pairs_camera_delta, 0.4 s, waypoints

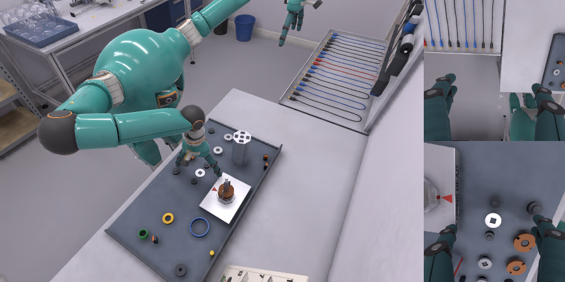R -46 90 824, 3 65 76, -93 -25 25, 126, tips 0 -75 146, 12 74 147, -12 74 147. L 296 -409 911, 2 65 76, -55 64 -54, 126, tips 0 75 145, 12 -74 147, -12 -74 147. Base. Camera 728, -2 -65 -76

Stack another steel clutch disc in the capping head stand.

R: position x=+3 y=+3 z=+3 rotation rx=+0.1 ry=+4.0 rz=+4.5 grip=-18 thumb thumb_x=+0 thumb_y=+11 thumb_z=+0 index index_x=+0 index_y=-13 index_z=+0 middle middle_x=+0 middle_y=-13 middle_z=+0 | base forward=+0 left=+0 turn_left=+0.0
